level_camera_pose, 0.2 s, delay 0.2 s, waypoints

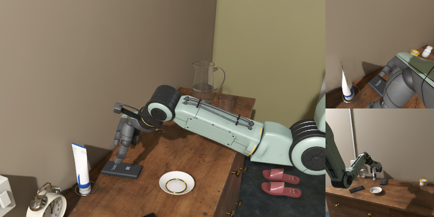R -136 473 718, -44 90 -8, -19 0 98, 52, tips 19 8 149, 19 105 150, 8 53 90, -13 48 80. Camera 612, 0 42 91, 100 0 0
R466618430456590492481500598052t500500500i500500500m500500500r500500500

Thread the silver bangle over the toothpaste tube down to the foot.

R467617430457590492481500598052t499500500m500499500
